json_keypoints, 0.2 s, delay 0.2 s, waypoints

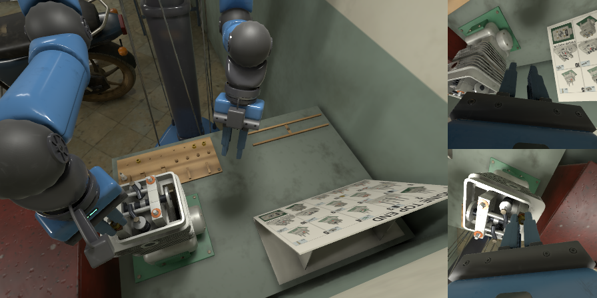R 665 -103 303, 0 0 -100, 67 -74 0, 12. L 527 137 275, 39 -17 -91, 39 92 0, 23. Base. Camera 803 72 714, -54 9 -84, 15 99 1
{"right": {"points": [664.9, -103.1, 423.2, 654.1, -91.0, 303.2, 675.7, -115.0, 303.2]}, "left": {"points": [480.7, 157.2, 383.9, 535.9, 157.0, 275.2, 519.0, 117.2, 275.3]}, "base": [0.0, 0.0, 0.000]}

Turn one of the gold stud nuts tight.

{"right": {"points": [664.3, -103.7, 423.4, 659.2, -90.5, 303.4, 669.5, -116.9, 303.4]}, "left": {"points": [480.5, 156.9, 384.2, 535.6, 156.5, 275.5, 518.6, 116.8, 275.6]}, "base": [-0.1, -0.1, 0.000]}
